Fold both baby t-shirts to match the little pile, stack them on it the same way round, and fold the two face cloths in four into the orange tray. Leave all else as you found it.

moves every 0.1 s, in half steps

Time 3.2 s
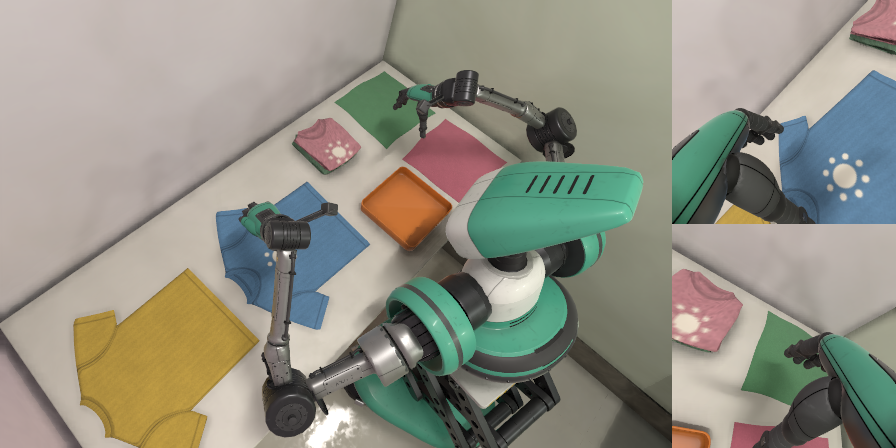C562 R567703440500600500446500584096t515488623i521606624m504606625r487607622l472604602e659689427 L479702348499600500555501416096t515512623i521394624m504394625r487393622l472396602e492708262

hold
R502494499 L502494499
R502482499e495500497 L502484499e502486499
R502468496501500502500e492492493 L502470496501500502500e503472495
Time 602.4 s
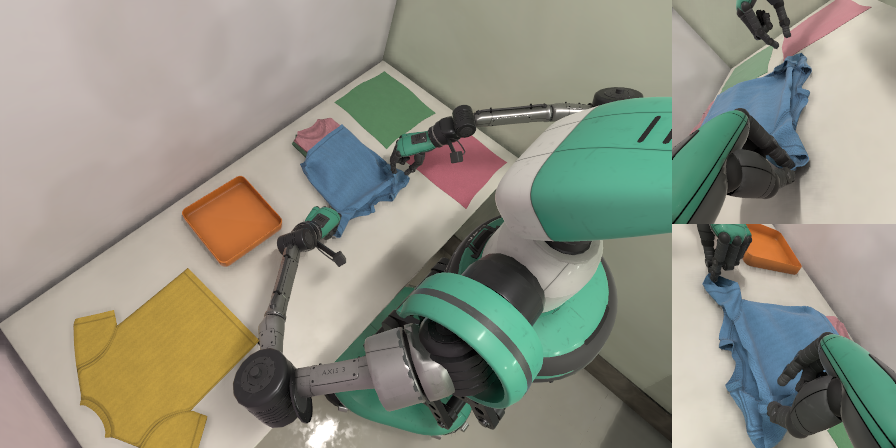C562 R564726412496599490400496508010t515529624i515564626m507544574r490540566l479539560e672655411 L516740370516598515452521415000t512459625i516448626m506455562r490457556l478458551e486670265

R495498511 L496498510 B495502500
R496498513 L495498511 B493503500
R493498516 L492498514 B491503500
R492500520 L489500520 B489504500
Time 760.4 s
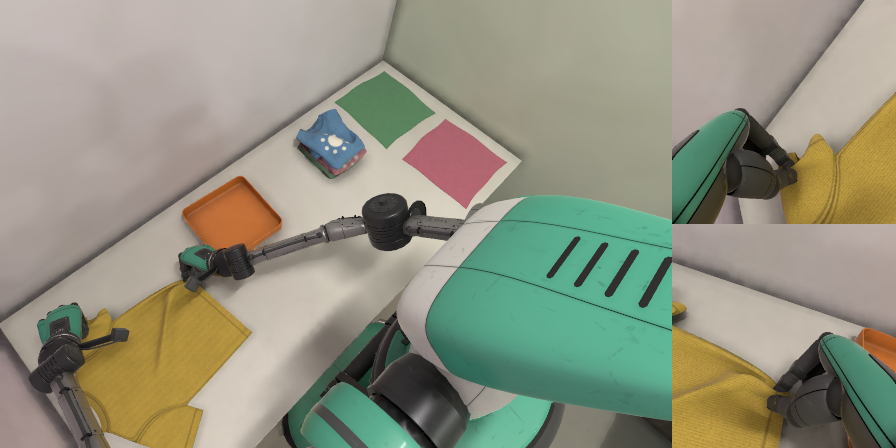C562 R426743332466590474429494570000t517535625i517550625m506545563r490543556l478542551e540678346 L376734301482598507547514413000t514460625i516447626m506455563r490457556l478458551e452667220

R506490497510500507500t500520493i503484493r500501499l500500499 L517472483507492507500
R506490497510500507500t500519494i503485494 L518474481509492508500
R506490497511500505500 L519476480509492508500
R507490496513500507500 L522478477509490508500
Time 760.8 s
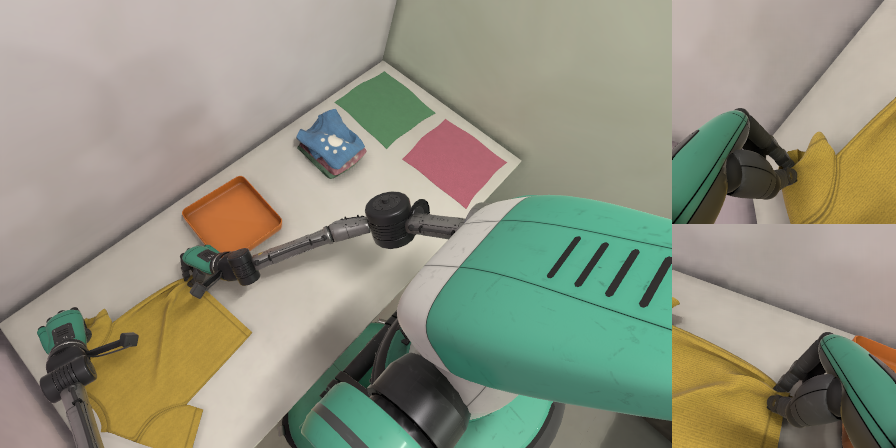C562 R427740332462590480430485569000t517535626i517550625m506545562r490543555l478542550e542679348 L379728298476596510551522417000t514460625i516447626m506455563r490457556l478458551e454663210

R507492496513500507500 L524482476510490510500
R508494497513502507500t500520493i503484493m500500501r500500501l501500501 L525484474510490510500
R507494496513502507500 L526488475510490510500
R508494494514500508500 L526492475510490510500
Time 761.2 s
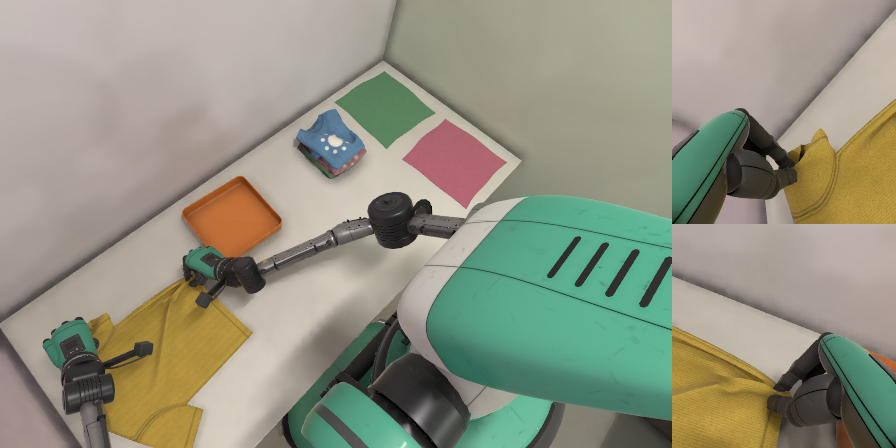C562 R428739331457589489431475568000t517536626i517551625m506545563r490543556l478542551e544681349 L384724293468593515555531422000t514460625i516447626m506455563r490457556l478458551e458660201

R507494493514500508500 L526496473510490510500
R508494494514500508500 L525496471510490510500
R508496491513500510500e504504501 L526496473510490510500
R510498493513502510500 L526498473509490511500
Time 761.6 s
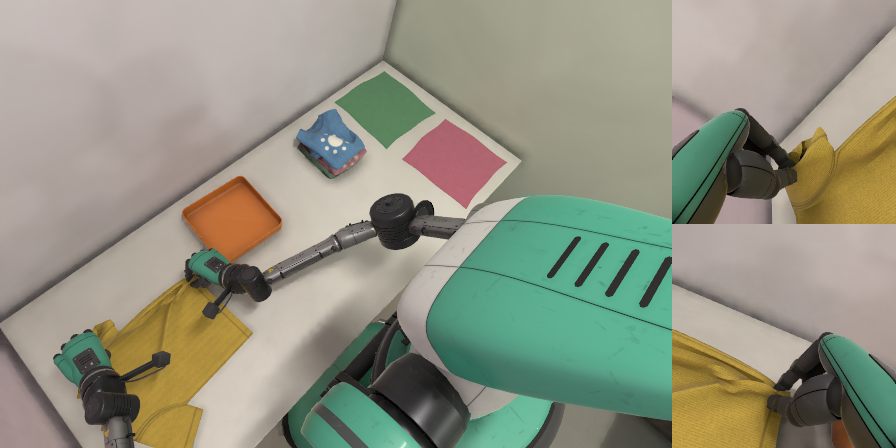C562 R429738330451587497433464565000t517536625i517551626m506545563r490543556l478542551e546682349 L389723288460590519557541429000t514460625i516447626m506455563r490457556l478458551e463660193

R508498494513502507500 L526504473509490511500e528510471
R508500494513502507500 L526508473507490510500e532516473
R507500493513502507500 L528512474507492510500e538528475
R508500491511502508500 L525514474507492510500
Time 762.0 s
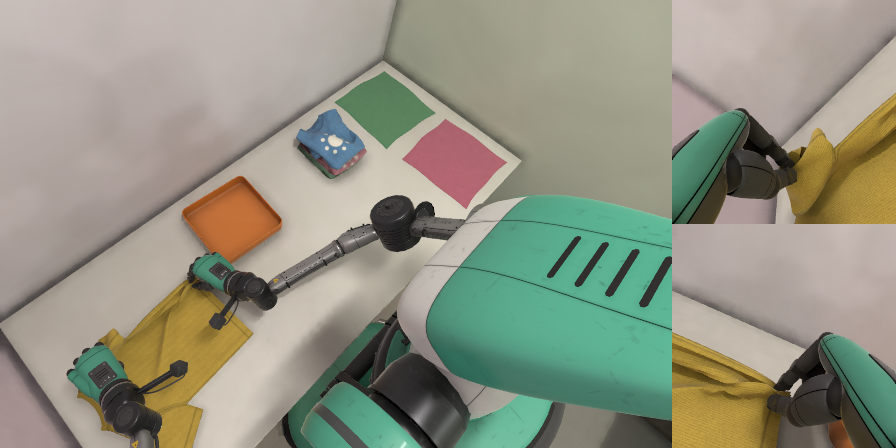C562 R431737329446584506436455563000t517536625i517551626m506545563r490543556l478542551e546683348 L394724283452585521558549435000t514460625i516447626m506455563r490457556l478458551e469663188

R508502491510500507500 L525518474507492510500
R508502491511500505500e508514489 L522518477506492508500
R508502491513502507500e510518484 L522520480506492508500
R508502491511502508500e508520483 L521522481506494508500
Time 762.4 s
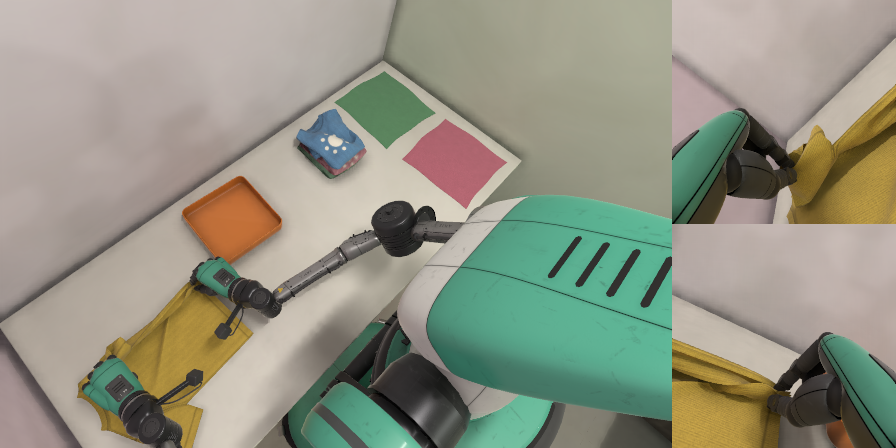C562 R432737328442580513439447559000t517536625i517551626m506545563r490543556l478542551e548686346 L399727278445581522558555440000t514460625i516447626m506455563r490457556l478458551e480673184

R507504493510500510500 L518524484506494508500
R506502494509500508500 L514524488506496508500
R506504494509500505500 L511522491504496507500
R504502496507502504500e504510487 L507518493
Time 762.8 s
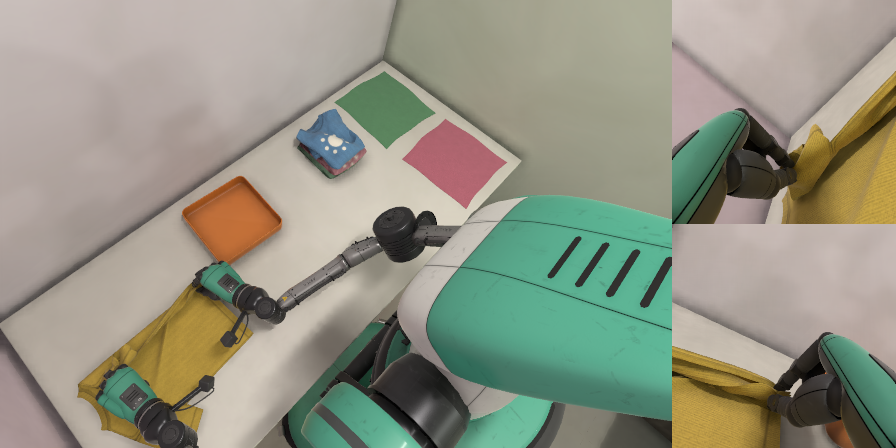C562 R433738327438576518443440556000t517536625i517551626m506545563r490543556l478542551e549688344 L402732275440577523557560444000t514460625i516447626m506455563r490457556l478458551e492683186

L504510496501498501500
hold
R500500500
hold
hold
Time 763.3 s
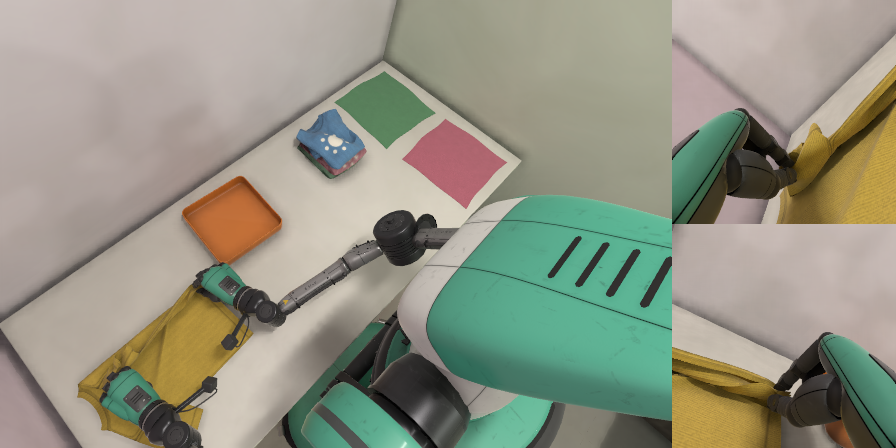C562 R434738326437575520444438555000t517536625i517551626m506545563r490543556l478542551e549689343 L402734275440576523557561445000t514460625i516447626m506455563r490457556l478458551e494685186

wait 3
R501502499496498496500 L501502499499500499500
R504504496493498493500 L503508497496500496500
R504504496491500492500 L503510497493500493500
R506506494490500490500 L503512497493500493500
